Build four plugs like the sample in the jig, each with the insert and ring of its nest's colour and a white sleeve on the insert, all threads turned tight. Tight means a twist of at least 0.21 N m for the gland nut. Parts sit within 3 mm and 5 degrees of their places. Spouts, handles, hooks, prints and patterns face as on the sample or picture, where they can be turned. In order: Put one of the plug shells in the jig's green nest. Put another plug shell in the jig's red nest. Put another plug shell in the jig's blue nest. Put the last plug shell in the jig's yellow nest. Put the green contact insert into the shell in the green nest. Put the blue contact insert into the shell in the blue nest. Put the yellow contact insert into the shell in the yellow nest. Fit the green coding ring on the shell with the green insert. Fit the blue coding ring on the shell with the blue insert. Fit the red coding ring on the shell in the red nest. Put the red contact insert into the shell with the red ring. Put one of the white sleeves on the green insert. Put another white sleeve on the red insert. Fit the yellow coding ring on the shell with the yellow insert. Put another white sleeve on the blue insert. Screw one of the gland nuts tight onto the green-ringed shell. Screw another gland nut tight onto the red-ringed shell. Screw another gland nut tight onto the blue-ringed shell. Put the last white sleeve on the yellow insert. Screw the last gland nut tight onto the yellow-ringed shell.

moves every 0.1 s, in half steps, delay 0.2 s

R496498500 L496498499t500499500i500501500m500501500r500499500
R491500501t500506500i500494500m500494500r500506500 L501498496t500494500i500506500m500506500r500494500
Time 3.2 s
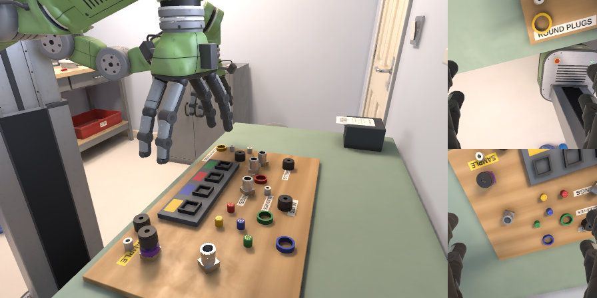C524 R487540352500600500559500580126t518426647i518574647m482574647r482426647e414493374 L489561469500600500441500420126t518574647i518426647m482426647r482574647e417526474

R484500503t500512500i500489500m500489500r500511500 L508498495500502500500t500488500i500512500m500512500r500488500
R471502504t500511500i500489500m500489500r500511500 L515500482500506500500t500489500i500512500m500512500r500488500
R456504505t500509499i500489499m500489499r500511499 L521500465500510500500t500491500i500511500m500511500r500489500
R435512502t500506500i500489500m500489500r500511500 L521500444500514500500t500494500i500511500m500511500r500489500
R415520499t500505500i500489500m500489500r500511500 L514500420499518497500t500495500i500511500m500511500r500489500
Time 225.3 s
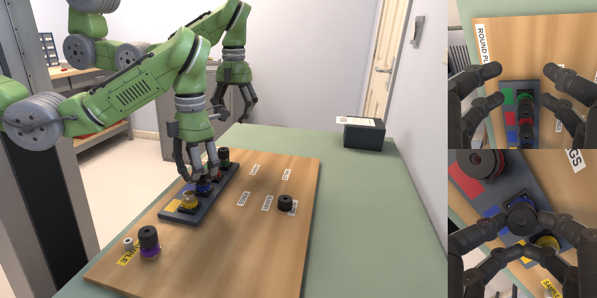C524 R483576384500600500562500421025t518479646i518521646m482506642r482495642e411542380 L506559440500600500591500459041t519528646i518471647m482472647r482528647e437523462

R499498497500478500500t500499500i500501500m500501500r500499500
R501498496500460500500t500498500i500501500m500502500r500498500
R505498493500442500500t500498500i500502500m500502500r500498500
R509498493500418500500t500495499i500505499m500508501r500492501
R513498494501400498500t500495500i500505500m500513503r500486503
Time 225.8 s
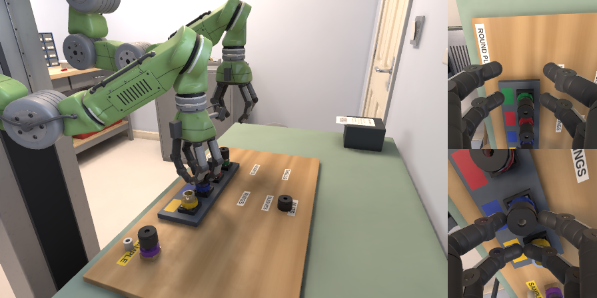C524 R484576383500600500578500438031t518477647i518523647m482508642r482492642e412541380 L506559440500600500591500459041t519528646i518471647m482472647r482528647e437523462

R513498499501392498500t500497500i500502500m500514504r500485504
R515498501500390500500t500501500m500511503r500488503
R514498503500392500500t500501500m500507502r500493502
R512498507500392500500
R511498510500390500500
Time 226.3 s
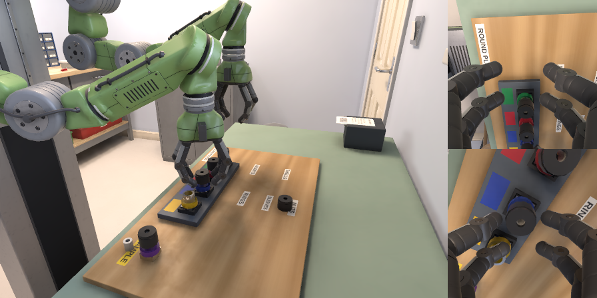C524 R488576383500600500596500527038t518473647i518527646m482523646r482477646e414536379 L506559440500600500591500459041t519528646i518471647m482472647r482528647e437523462

R510496512501390498500r500499500
R506490513501392498500m500501500
R501482513500392500500
R498478516500390500500
R498480518500390500500
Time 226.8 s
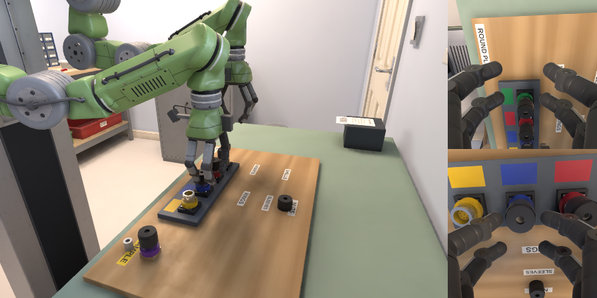C524 R491575386500600500528500596038t518473647i518526646m482526646r482474646e416531380 L506559440500600500591500459041t519528646i518471647m482472647r482528647e437523462

R494488517500390500500
R491494514500390500500
R487500512500392500500
R486504510500396500500
R487518506500416500500
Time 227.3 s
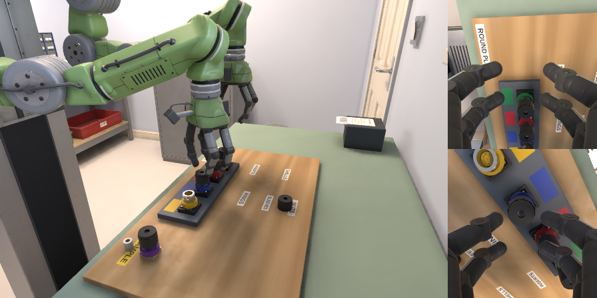C524 R490571390500600500432500574038t518473647i518526646m482526646r482474646e415525382 L506560440500600500591500459041t519528646i518471647m482472647r482528647e437523462

R489526502500440500500
R493520502500468500500
Re494482500
Re496482499 Le503502499
hold
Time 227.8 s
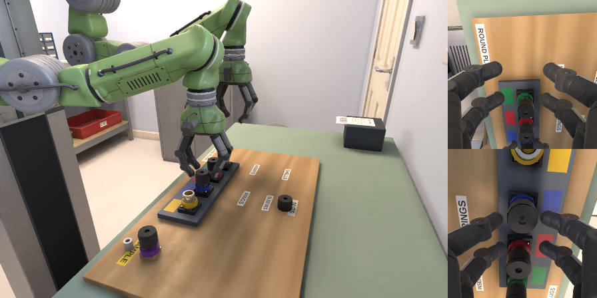C524 R488576391499600499403500525038t518473647i518526646m482526646r482474646e412524382 L506559440500600500591500459041t519528646i518471647m482472647r482528647e437523462

hold
Rt500503500i500497500m500498500r500502500
Rt500508500i500492500m500492500r500508500
Rt500512500i500488500m500488500r500511500
Rt500512500i500488500m500488500r500511500
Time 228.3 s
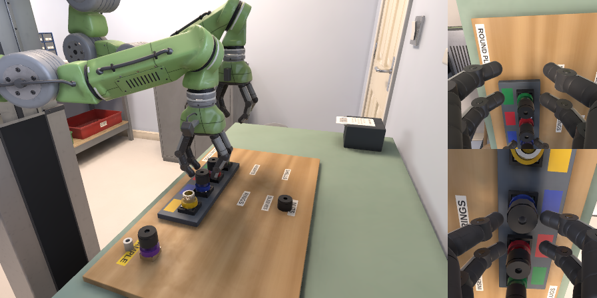C524 R488576391500600499403500526035t518475647i518525646m482526646r482475646e412522382 L506560440500600500591500459041t519528646i518471647m482472647r482528647e437523462

Rt500504498i500492497m500495498r500505498
Rt500514493i500477489m500484492r500516492
Rt500523487i500464480m500474484r500527484
Rt500527486i500463479m500473484r500527484
R498498499501504498500t500529486i500461479m500479488r500522488
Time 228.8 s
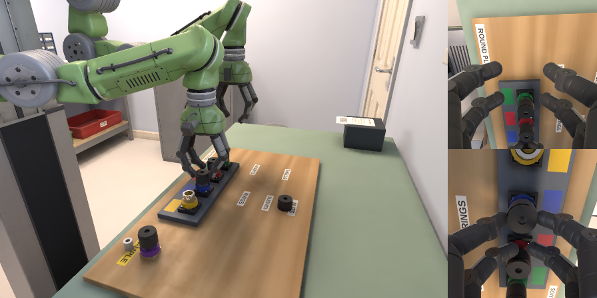C524 R488576391499600499403500526026t518479647i518521646m482508642r482491642e412522382 L506560440500600500591500459041t519528646i518471647m482472647r482528647e437523462

R501498498501526498500r500521489
R504500495500552500500
R509500493500582500500
R510500489500604500500
R509500486500612500500
